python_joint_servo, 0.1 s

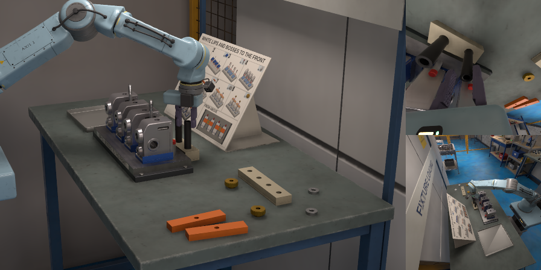R joints -2 55 -45 69 14 83 69, 658 -214 106, 1 0 -100, 70 -71 1, 32. Torso joints 520. Base. Camera -64 -1854 707, 40 86 -33, 91 -42 0
arm.servo_j([-0.027, 0.966, -0.780, 1.203, 0.252, 1.442, 1.200])
arm.gripper.move(0.032)
torso.move(0.520)
base.move(0.000, 0.000, 0.000)

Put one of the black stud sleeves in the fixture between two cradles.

arm.gripper.move(0.000)
